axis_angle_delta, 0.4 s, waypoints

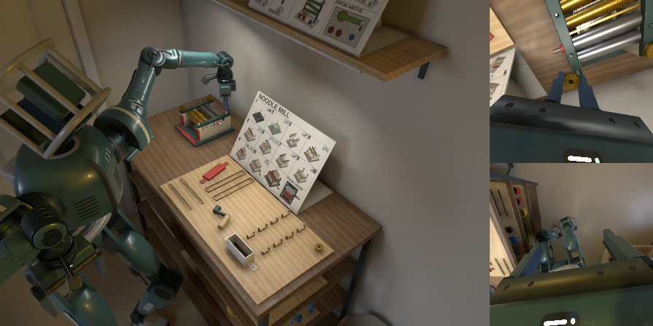R 281 -266 1115, -1 0 -100, -26 -97 0, 110. L 143 749 948, 0 -1 -100, -44 90 -1, 26. Base. Camera 785 -533 1854, -30 69 -65, 92 39 0

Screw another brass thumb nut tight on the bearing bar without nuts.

right position: 0.0 0.0 0.0
left position: -0.5 1.3 -1.6; rotation: 0.17 0.12 0.98 3.0; gripper: 0.0
base: 0.0 0.0 0.0
